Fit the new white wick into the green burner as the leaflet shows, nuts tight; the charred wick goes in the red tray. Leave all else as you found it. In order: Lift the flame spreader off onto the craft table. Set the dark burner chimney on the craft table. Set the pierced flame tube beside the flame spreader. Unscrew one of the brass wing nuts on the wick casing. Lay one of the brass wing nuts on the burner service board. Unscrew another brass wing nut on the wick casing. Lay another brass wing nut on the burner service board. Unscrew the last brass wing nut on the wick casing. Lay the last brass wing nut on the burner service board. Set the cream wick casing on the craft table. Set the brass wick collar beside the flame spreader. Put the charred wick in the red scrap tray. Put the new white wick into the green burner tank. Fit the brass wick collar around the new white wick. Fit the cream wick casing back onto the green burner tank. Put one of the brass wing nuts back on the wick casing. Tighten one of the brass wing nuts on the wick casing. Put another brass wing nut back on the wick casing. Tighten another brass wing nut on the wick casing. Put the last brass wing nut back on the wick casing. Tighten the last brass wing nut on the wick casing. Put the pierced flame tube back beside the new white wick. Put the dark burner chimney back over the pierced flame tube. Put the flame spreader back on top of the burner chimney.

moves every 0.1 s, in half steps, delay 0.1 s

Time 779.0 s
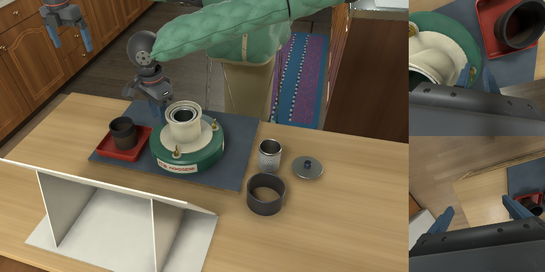C543 R391617479500600500594500466110e344583594 L458649425500600501433500575030e580561439

L490496528
L501496529
L519498532e504496502
L536498533
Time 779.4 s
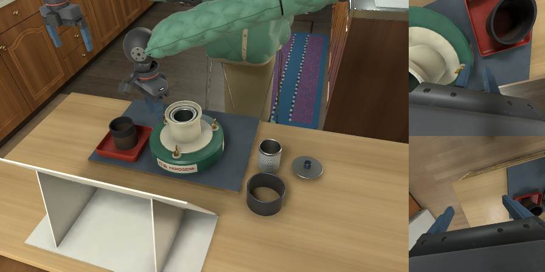C543 R391617479500600500594500466110e344583594 L457649430500600500434500575029e579560440

L538498524
L530496506
L526496489
L524498480
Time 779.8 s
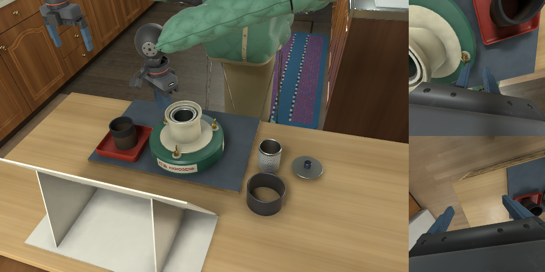C543 R391617479500600500594500466110e344583594 L463649434500600500434500575029e586558440

L516498476
L504498474
L484498472
L467498469
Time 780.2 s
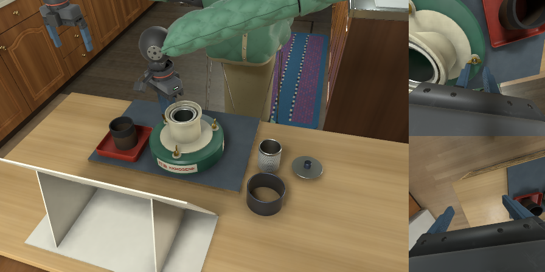C543 R391617479500600500594500466110e344583594 L466649430500600501434500575029e588559440

L467498480
L476498496
L479496513
L481496525
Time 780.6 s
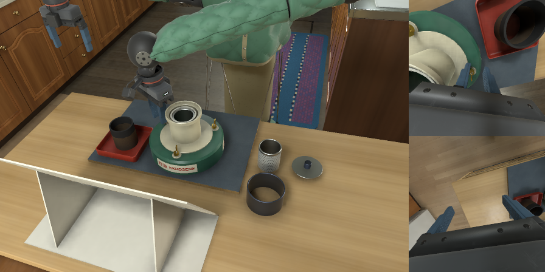C543 R391617479500600500594500466110e344583594 L459649425500600501433500575029e581561439

L488496528e473500502
L499496528
L515496526
L525494523
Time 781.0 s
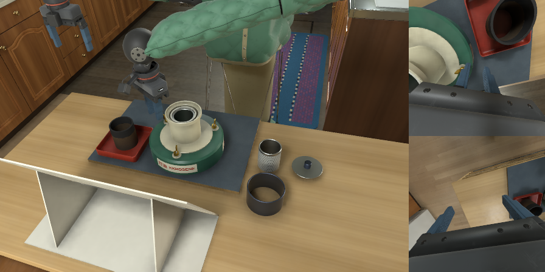C543 R391617479500600500594500466110e344583594 L456649431500600500434500575029e579559440

L517484516
L506476500
L522482474
L540498456
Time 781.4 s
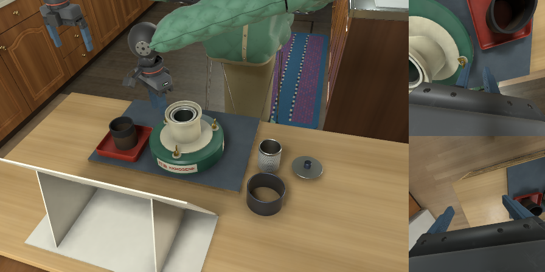C543 R391617479500600500594500466110e344582594 L459646433500600500434500575029e581558440

L534520466
L514534488
L502522501
L501504503
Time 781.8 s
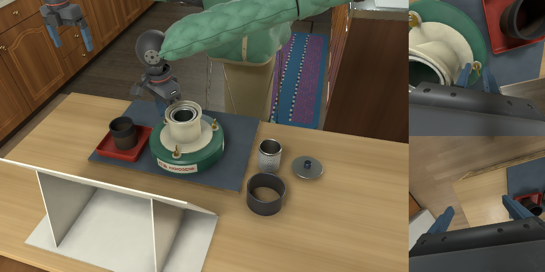C543 R391617479500600500594500466110e344583595 L464651426500600501434500575029e586561438

hold
hold
hold
hold
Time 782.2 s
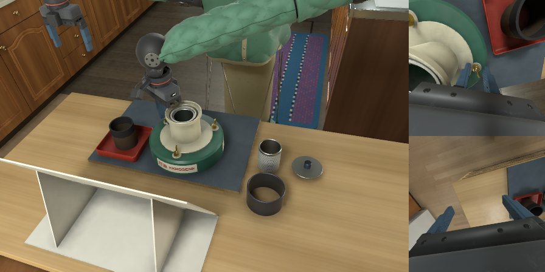C543 R391617479500600500594500466110e344583594 L464651426500600500434500575029e586561438

hold
L502498501
hold
L502496501
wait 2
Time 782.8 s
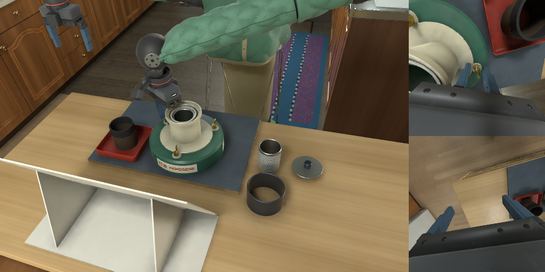C543 R391617479500600500594500466110e344583594 L464651426500600500434500575029e586561438

L504498502500500500471
hold
hold
L502496501
hold
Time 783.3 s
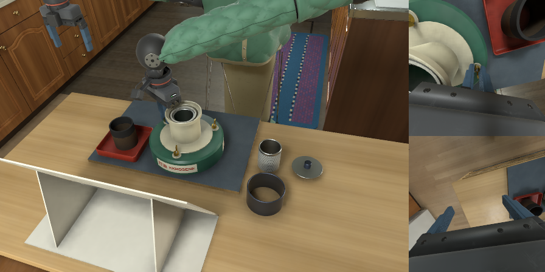C543 R391617479500600500594500466110e344583594 L464651426500600500434500575013e586562438

hold
L502496501499526502500e489512495
L502496501499570502500
L502496501499600502500
L502496501499608502500e499546482
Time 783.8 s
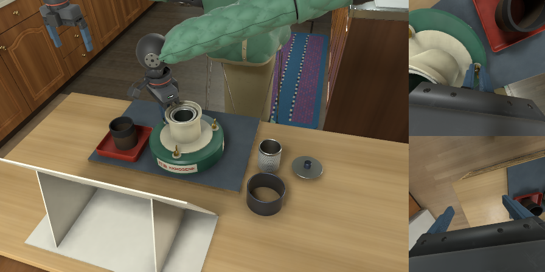C543 R391617479500600500594500466110e344583594 L464651426500600500463500593012e587566437

L502496501499608502500
L502496501500610500500
L502496501500608500500e495540485
L502496501502610501500
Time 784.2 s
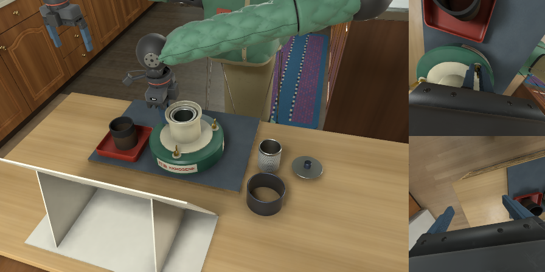C543 R391617479500600500594500466110e344583595 L464651426500600500544500590012e589573434

L502496501502610501500e496538488
L502496501500610500500
L502496501500608500500
L502496501500612500500e493534491
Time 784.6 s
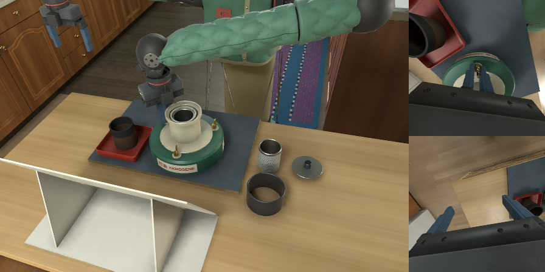C543 R391617479500600500594500466110e344583595 L464651426500600500596500528012e590580432

L502496501500610500500
L502496501500610500500e490532492
L504496502500612500500
L504496502500612500500e492530492
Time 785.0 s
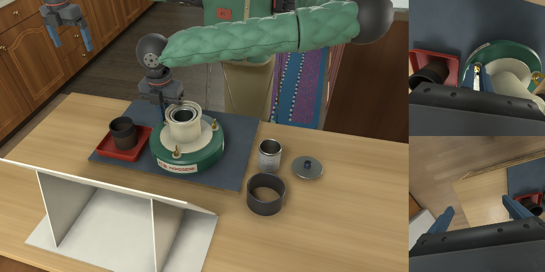C543 R391617479500600500594500466110e344583595 L464651426500600500586500448012e591585431

L504496502500590500500
L504496502500548500500
hold
hold
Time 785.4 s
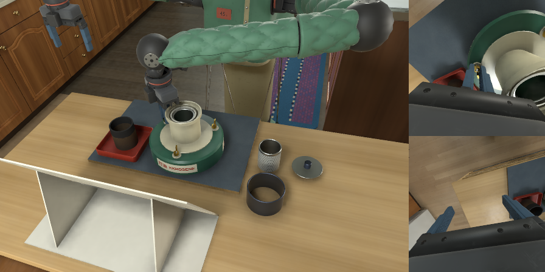C543 R391617479500600500594500466110e344583595 L464651426500600500551500414013e591587430

L502496501500506500514
hold
hold
hold
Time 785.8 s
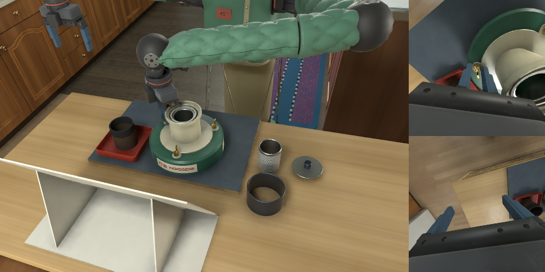C543 R391617479500600500594500466110e344582594 L464651426500600500550500413027e591587430

L504494502
L504472502
L504446502
L504418502e490466509
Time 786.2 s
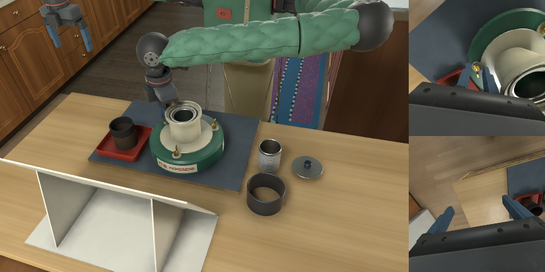C543 R391617479500600500594500466110e344583595 L464647426500600500549500413027e591585431

L509402499500498500500e493456512
L515390495500496500500e499456513
L525392491500492500500e506462511
L542402483500488500500e521468511
